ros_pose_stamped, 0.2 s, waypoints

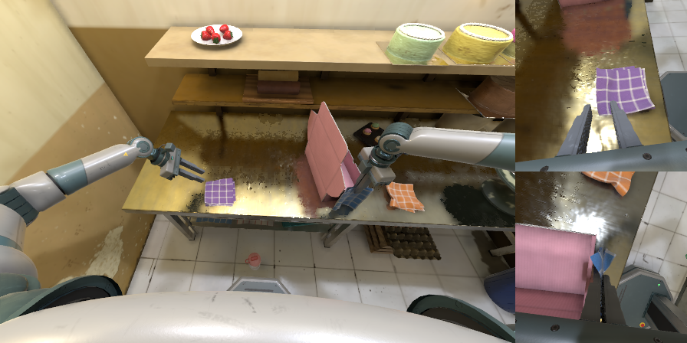R 514 -360 129, -5 0 -100, -99 -15 5, 3. L 582 275 75, 12 -61 -79, -98 -19 0, 34. Base. Head 3 54. Camera 128 4 761, 58 3 -81, 5 -100 0
right_pose: {position: {x: 0.5136, y: -0.3605, z: 0.1292}, orientation: {x: 0.758, y: -0.652, z: -0.016, w: 0.016}}
right_gripper: {position: 0.0030}
left_pose: {position: {x: 0.5817, y: 0.2752, z: 0.0746}, orientation: {x: 0.728, y: -0.602, z: 0.253, w: 0.209}}
left_gripper: {position: 0.0342}
base: {forward: 0.0000, left: 0.0000, turn_left: 0.000}
head: {pan: 0.050, tilt: 0.948}

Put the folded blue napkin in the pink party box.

right_pose: {position: {x: 0.5611, y: -0.3524, z: 0.1144}, orientation: {x: 0.757, y: -0.651, z: -0.031, w: 0.033}}
right_gripper: {position: 0.0057}
left_pose: {position: {x: 0.5814, y: 0.2751, z: 0.0749}, orientation: {x: 0.726, y: -0.605, z: 0.253, w: 0.209}}
base: {forward: -0.0007, left: -0.0001, turn_left: 0.000}
